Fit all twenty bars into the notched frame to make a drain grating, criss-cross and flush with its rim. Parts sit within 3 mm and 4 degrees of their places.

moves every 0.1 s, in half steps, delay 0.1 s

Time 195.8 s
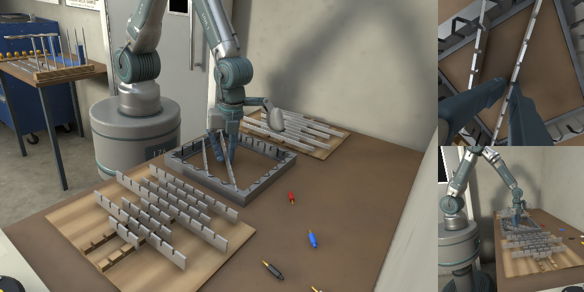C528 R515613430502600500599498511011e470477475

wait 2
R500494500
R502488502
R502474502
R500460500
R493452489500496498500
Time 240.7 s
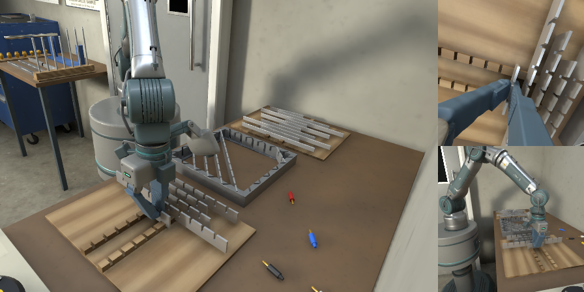C528 R475611368500600500563500578003e454493443

R500460504
R499446508
R500442514500504500500
R504450536500514502500
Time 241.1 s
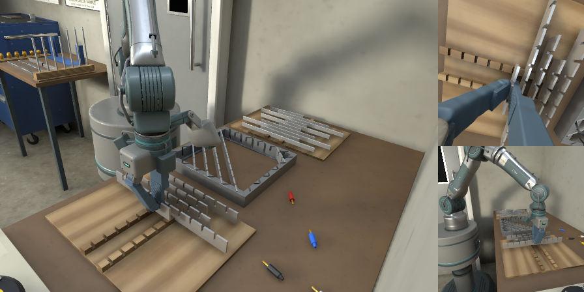C528 R475603369500600500563500578003e452488447

R509460561500522500500
R512470581500528500500
R511480589502532500500
R511488593502534500500
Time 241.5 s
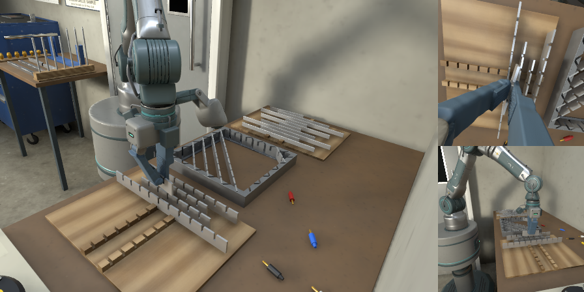C528 R477596382500600500576500565003e452479459

R511492593502536500500
R512494595502536500500
R511498593502534498500
R511504593500534498500
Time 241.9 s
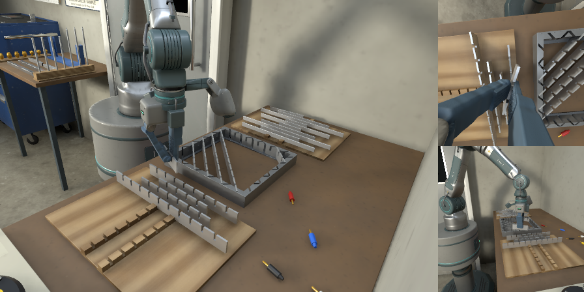C528 R480595399500600501589500546003e451474469

R511508593500534500500
R511514591502532500500
R510522583502530498500
R507528560502522498500
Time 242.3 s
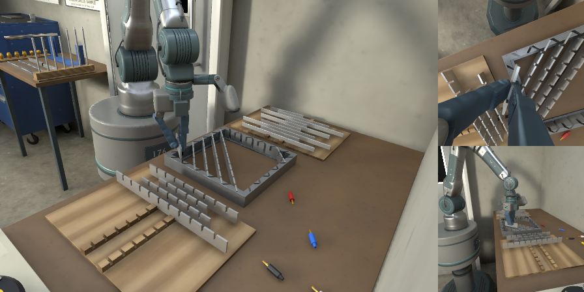C528 R482598419501600500598499522003e449469481

R502530536500512500500
R500520514500506500500
hold
hold
